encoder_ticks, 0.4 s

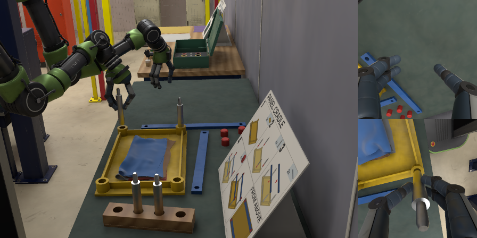R joints -64 18 92 -37 -95 -117, 357 208 130, -3 -1 -100, -99 12 3, 12, tips 0 -14 145, 12 14 147, -12 14 146. L joints 26 7 108 -19 -79 -152, 490 456 132, 0 -1 -100, 56 83 -1, 60, tips 0 39 145, 12 -38 146, -12 -38 147. Torso joints 717. Base. Camera 671 -1145 668, -7 91 -40, 100 6 -4
1317,2253,3096,1631,965,714,12,0,-14,145,12,14,147,-12,14,146,2339,2123,3272,1832,1149,316,60,0,39,145,12,-38,146,-12,-38,147,717,0,0,2048

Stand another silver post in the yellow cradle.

1323,2254,3084,1642,971,715,0,0,1,138,12,-1,141,-12,2,141,2339,2123,3273,1832,1149,316,61,0,40,146,12,-39,146,-12,-39,147,717,0,0,2048
